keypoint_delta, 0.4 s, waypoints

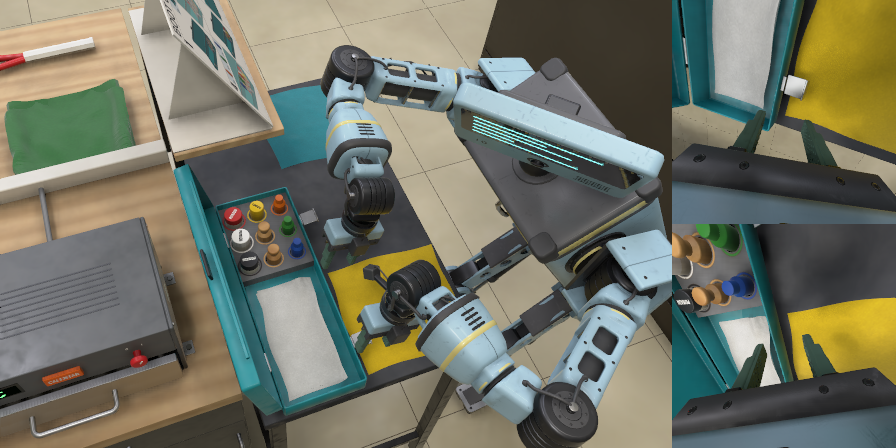R 59 1189 710, -24 96 -10, 90 26 36, 51. L 128 1188 525, -24 97 -9, 90 26 35, 51. Base. Camera 1278, 4 83 56, 100 -5 0

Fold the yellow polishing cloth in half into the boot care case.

R580535529556527523561490524 L578535527558489522553525522 B500500500
